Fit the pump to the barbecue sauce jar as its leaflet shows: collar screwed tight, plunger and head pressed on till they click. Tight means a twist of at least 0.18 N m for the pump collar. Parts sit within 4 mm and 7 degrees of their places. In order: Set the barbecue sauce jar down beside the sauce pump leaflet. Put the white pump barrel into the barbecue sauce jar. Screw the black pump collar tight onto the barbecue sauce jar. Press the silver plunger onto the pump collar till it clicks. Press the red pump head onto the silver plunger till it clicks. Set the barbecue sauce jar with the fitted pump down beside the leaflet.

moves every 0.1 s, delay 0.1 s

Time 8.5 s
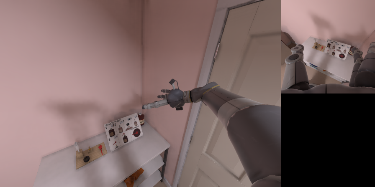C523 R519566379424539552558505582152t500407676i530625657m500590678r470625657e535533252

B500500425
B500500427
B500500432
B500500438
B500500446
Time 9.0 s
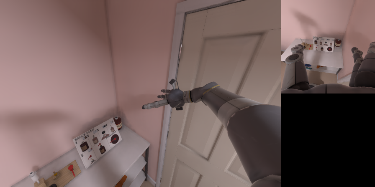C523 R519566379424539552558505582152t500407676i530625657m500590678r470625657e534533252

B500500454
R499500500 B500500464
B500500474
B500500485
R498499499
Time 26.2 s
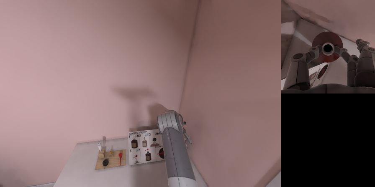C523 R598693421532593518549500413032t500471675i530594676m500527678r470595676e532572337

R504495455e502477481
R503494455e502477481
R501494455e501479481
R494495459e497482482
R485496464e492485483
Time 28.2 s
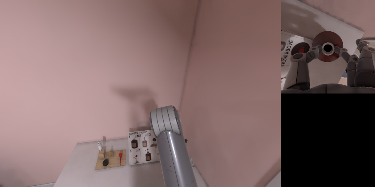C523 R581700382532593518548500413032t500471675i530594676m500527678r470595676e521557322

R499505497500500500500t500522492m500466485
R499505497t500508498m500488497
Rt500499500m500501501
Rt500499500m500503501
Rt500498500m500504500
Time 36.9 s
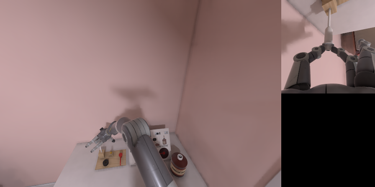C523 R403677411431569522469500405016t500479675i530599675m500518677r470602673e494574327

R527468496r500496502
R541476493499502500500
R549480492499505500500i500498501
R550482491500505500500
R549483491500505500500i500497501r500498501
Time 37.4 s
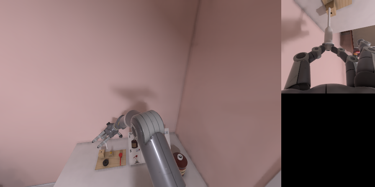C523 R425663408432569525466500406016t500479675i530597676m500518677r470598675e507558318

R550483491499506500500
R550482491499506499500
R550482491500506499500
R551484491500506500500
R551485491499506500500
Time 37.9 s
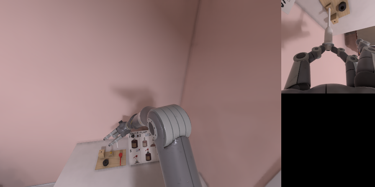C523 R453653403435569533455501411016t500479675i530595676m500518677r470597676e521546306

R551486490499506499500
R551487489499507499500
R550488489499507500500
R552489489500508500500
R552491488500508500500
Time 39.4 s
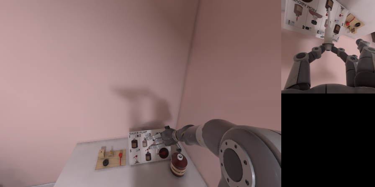C523 R538644381460569560416500445016t500479675i530595676m500518677r470597676e541533267

R550505483500511500500
R550505483500512500500
R550505484499512499500
R549505483499512499500
R549505484500511500500
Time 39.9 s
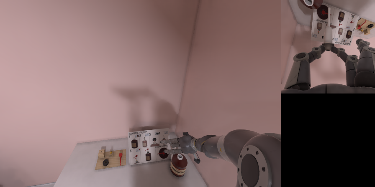C523 R567646371475569567406500465016t500479675i530595676m500518677r470597676e543533263

R543504486500510500500
R534503489499508499500
R521502493499505499500
hold
R501500500
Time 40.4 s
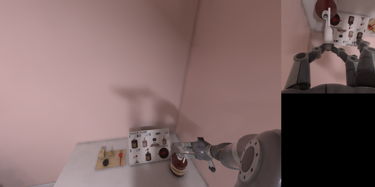C523 R582648366483570570403500476016t500479675i530595676m500518677r470597676e544533265

hold
hold
hold
R500500512500501500500
R501499525
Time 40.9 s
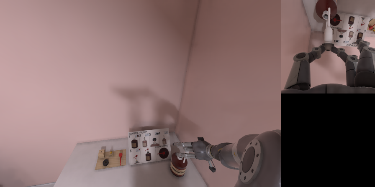C523 R582647369483570570403500477016t500479675i530595676m500518677r470597676e544533267

R501501534
R501503534500501501500
R501510522500504501500
R500519510500507500500
R499525503501508500500
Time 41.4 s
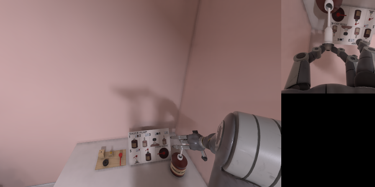C523 R583652382486570570402499482016t500479675i530595676m500518677r470597676e545535280

R499530500501510500500
R499534499500511499500
R498537498500512500500e495509530
R498536498500512500500e491511535
R499534499500511499500e489513535
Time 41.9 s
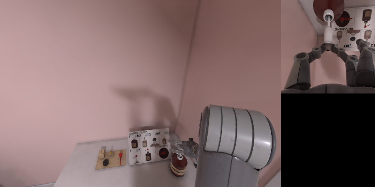C523 R582671382500570571400498502016t500479675i530595676m500518677r470597676e544539295

R500528499500510499500
R500522498500508499500
R500521498500505499500
R500523499500503500500
R500525500
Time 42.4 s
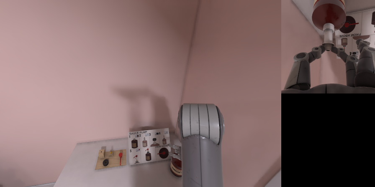C523 R582685382510570571401499515016t500479675i530595676m500518677r470597676e540547311

R500525500
R500521500
R500515500
R500508500
hold
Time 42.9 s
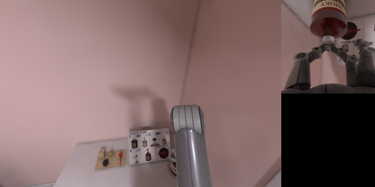C523 R582695382510570571401499515016t500479675i530595676m500518677r470597676e540555322

hold
Rt500515494m500477490
Rt500504499m500493498
Rt500499500m500501500
Rt500498500m500502500
Rt500497500m500503500
Rt500496500i500502499m500505500r500502499
Rt500489500i500515492m500512501r500515492
Rt500491500i500520489m500514501r500520487
Ri500520488m500510501r500519487
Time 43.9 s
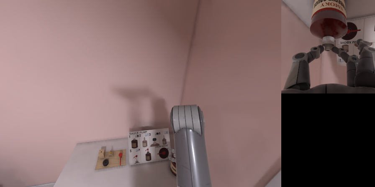C523 R582695382510570571401499515032t500471675i530602673m500526677r470605672e540555322

Ri500516489m500503500r500511491
R500497499i500511491m500499500
R499485498
R496474497501499499500t500493500m500505500
R484473497502494498500t500486500i500502498m500512500r500506495
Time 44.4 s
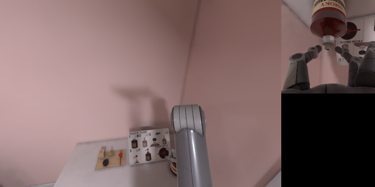C523 R582690381510570571401499515042t500467675i530623658m500532678r470614666e539550315

R470480500502486496500m500512500
R462489503500476490500
R458495504500467484500r500506495
R456498504501463481500
R456499503502461480500
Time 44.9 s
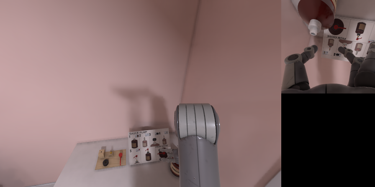C523 R563682382493569572406519473067t500454675i530624657m500544678r470617663e536545307

R456499501503460480500r500505496
R456499500505460481500r500505496
R457500498506460482500r500505496
R457501496507459482500r500503497
R456502494509459483500
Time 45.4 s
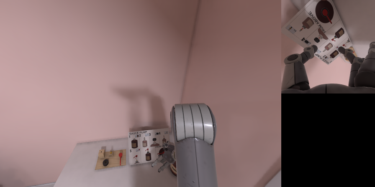C523 R538682382467571562464551422068t500453675i530625657m500544678r470623659e533544306

R456502493510458483500
R458503492510458484500
R458503491511457485500
R457503491513456486500
R457503491514455488500
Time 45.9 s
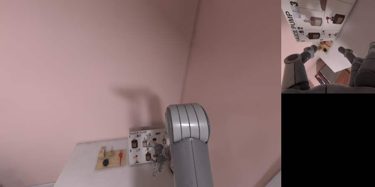C523 R513684377447575541546565440068t500453675i530625657m500544678r470624657e528545307

R456504490515454489500
R456504491516454490500
R456503491517453491500
R456503490517452493500e485507508
R456503490518452494500e483508508
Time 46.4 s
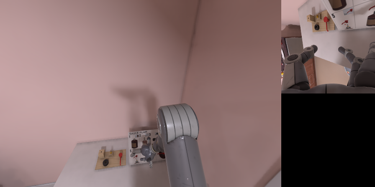C523 R488686371439579512579557524068t500453675i530625657m500544678r470624657e522549311

R456503491518451495500
R456504492518451496500
R455506495518451498500
R455508498519450499500
R456511502519451499500
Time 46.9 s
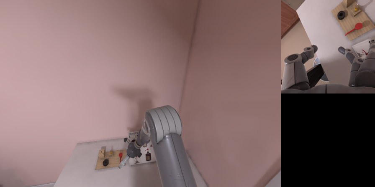C523 R463689367448584485520529594068t500453675i530625657m500544678r470624657e512555317

R457514506518452499500
R459518511518452500500
R461520515517453500500e471530515
R465522519517455499500e469532513
R467524521517455499500e471534512
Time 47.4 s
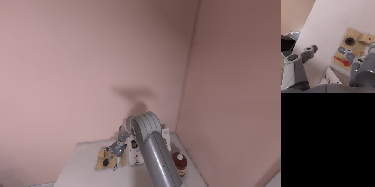C523 R441699372469592475433497574068t500453675i530625657m500544678r470624657e497571326

R470525523517456498500
R471525525516456497500
R471525525516456496500
R472526525515458495500
R473525523514462495500
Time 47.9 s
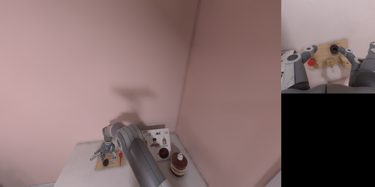C523 R425713386492599487401492493068t500453675i530625657m500544678r470624657e481594331

R477521520511473497500
R482516516508484498500
R491508509504493499500
R498502502
R502499501501501501500
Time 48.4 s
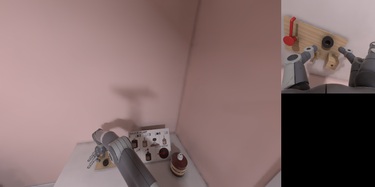C523 R415722394501600499410500456068t500453675i530625657m500544678r470624657e475607330

R502500500
R500500500
hold
hold
hold
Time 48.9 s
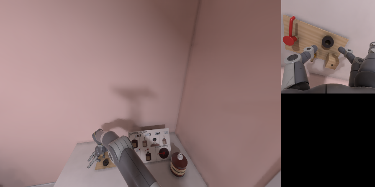C523 R415722394500600500410500457068t500453675i530625657m500544678r470624657e475606330

R500499500
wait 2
R500501500
R501510500
R501520500
R501525500
R500525500
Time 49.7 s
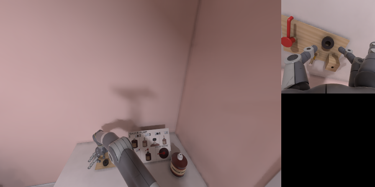C523 R415727394500600500410500457068t500453675i530625657m500544678r470624657e474611331

R500521500
R500516500
R500509500
R500503500
hold
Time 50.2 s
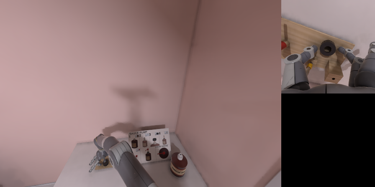C523 R415736394500600500410500457068t500453675i530625657m500544678r470624657e474617332

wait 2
Rt500504500m500496500
Rt500512500m500489500
Rt500506500i500498502m500491499r500498502
Rt500502500i500501500m500498500r500501500
Rt500504500m500496500
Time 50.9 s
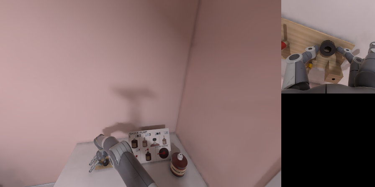C523 R415736394500600500410500457052t500460676i530624657m500536677r470624657e474617332

hold
hold
Ri500499500m500495499
Rt500511497i500497502m500482495r500497502
Rt500519495i500494505m500470490r500493506
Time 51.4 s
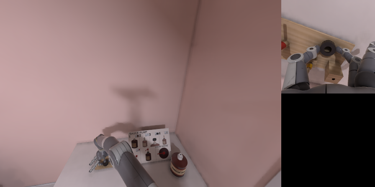C523 R415736394500600500410500457047t500463676i530622659m500533678r470624658e474617332

Rt500521494i500493505m500470490r500490508
Rt500520495i500494505m500472491r500492506
Rt500517496i500495503m500476493r500494504
Rt500515496i500498501m500479494r500497502
Rt500512497i500498501m500482495
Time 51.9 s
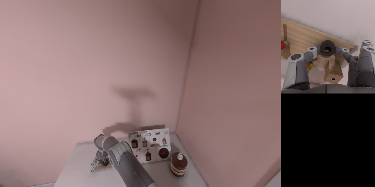C523 R415736394500600500410500457044t500464675i530610669m500532677r470607671e474617332

R501498500t500513497i500494503m500480494
R501487500t500521494m500469489
R502475500t500523493i500494503m500466487
R514470499500499500500i500493503r500503498
R529471498500498500500t500523493i500493503m500466487
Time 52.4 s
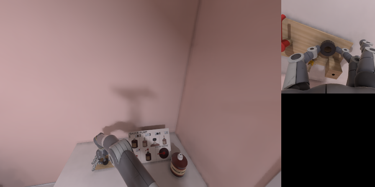C523 R417729394500600500410500457044t500465675i530603672m500532677r470605672e476608332

R541475497500498500500i500493503e519454499
R547480497e522458498
R548482496499498500500e525463500
R550482497499497499500
R550482497499498499500
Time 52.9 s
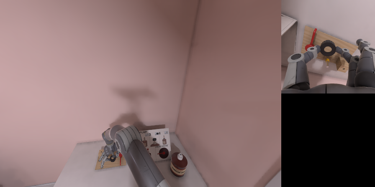C523 R440717393499600501412500453044t500465675i530595676m500532677r470606672e489584331

R549483497499498499500
R549483497500498499500
R549482497500498500500
R549482497499498500500
R550483497499498499500
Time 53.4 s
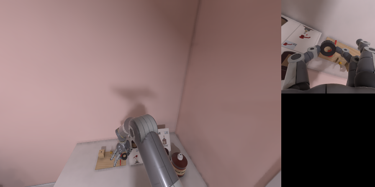C523 R468707391499600501414500449044t500465675i530595676m500532677r470606672e506568328

R550484497499498499500
R549484497499498499500
R550485497499498499500
R550486497500498500500e524484490
R551487497500498500500
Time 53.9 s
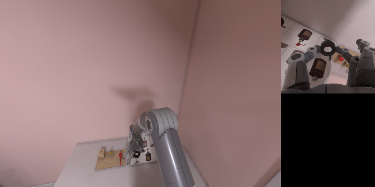C523 R496698389500600500416500445044t500465675i530595676m500532677r470606672e522557323

R550487497499498499500
R551489497499498499500
R551489497500498500500
R551490497500498500500
R551490497499498499500
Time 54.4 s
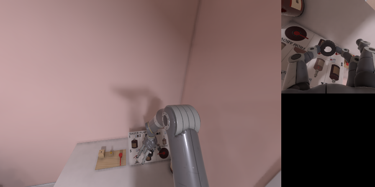C523 R524692387499600501419500442044t500465675i530595676m500532677r470606672e537552318

R551491497499498499500
R551491497500498500500
R551491497500498500500
R552491497500498499500e517498493
R551491497500498499500e516499494
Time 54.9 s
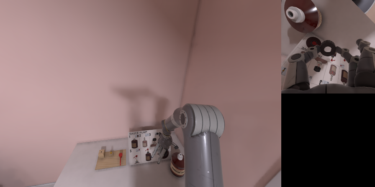C523 R553686385500600500421500438044t500465675i530595676m500532677r470606672e548549313

R550491497500498500500e518499495
R550492497500498500500
R546495497500498500500
R531504498
R515513499500499499500
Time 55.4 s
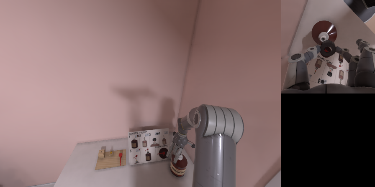C523 R580683384499600500424500435044t500465675i530595676m500532677r470606672e558550312

R505511500
R501504500
hold
R500499500
R500500500
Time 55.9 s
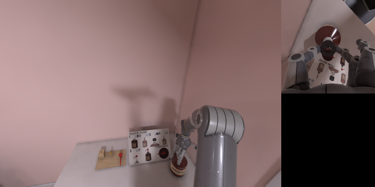C523 R582687384500600500424500435044t500465675i530595676m500532677r470606672e559551313

R500505501
R500510501
R500513501
R500514500
R500513499
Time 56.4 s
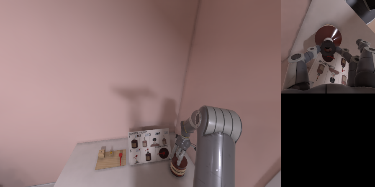C523 R582691384500600500424500435044t500465675i530595676m500532677r470606672e561554316

R500511499
R500509500
R500508500
hold
hold
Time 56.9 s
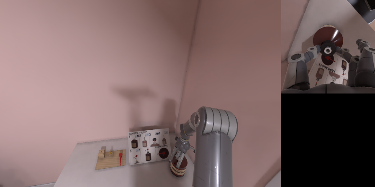C523 R582696384500600500424500435043t500465675i530595676m500532677r470606672e562556318

hold
R500502501500523500500
R500503501500546500500
R499503501500553500500e480502508
R499503501500553500500
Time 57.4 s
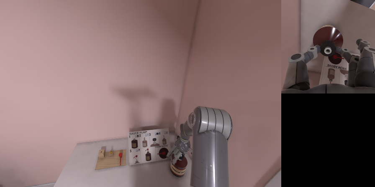C523 R582696384500600500401500484043t500465675i530595676m500532677r470606672e556556320

R499503500500553500500
R499503500500553500500
R499503500500553500500
R499503500499553500500e479505510
R499503500499553500500
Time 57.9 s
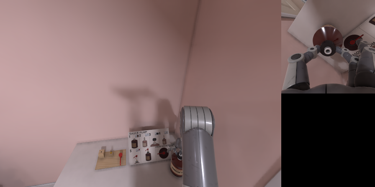C523 R582696384500600500435500576043t500465675i530595676m500532677r470606672e546557324

R499503500500553500500
R499503500500553500500
R498503500500553500500e477509510
R498503501500553500500
R498503500500553500500
